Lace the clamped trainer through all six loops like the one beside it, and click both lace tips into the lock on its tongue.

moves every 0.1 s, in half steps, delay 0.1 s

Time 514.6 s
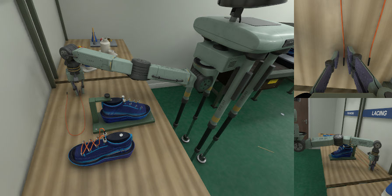C539 R412636424500600500408500460018e501580406

hold
hold
hold
R498512498
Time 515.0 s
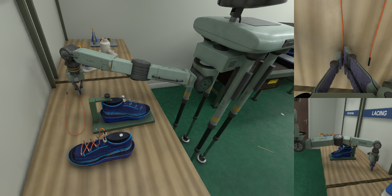C539 R412636424500600500408500460002e501581406

hold
hold
R498492498
R502472498
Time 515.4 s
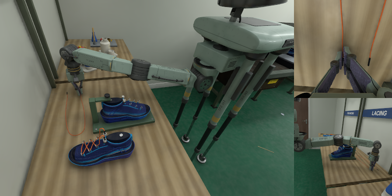C539 R412636424500600500408500460002e501581406

R514448495
R523440494
R519460494
hold
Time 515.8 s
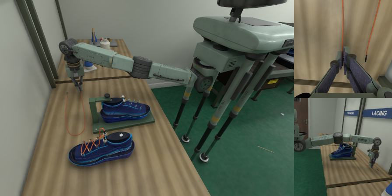C539 R415627423499600500408499460002e502575403

hold
hold
hold
hold
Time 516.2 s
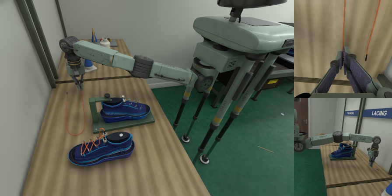C539 R416626423500600500408500460002e503574402

B494505500
B485514500
B475524500
B468531500
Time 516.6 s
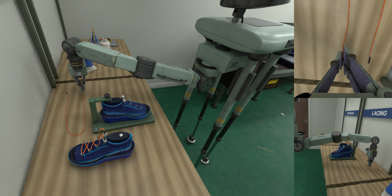C539 R421626422500600500408500460002e507574401

R500498500 B465534500
B466532500
B471527500
B480519499
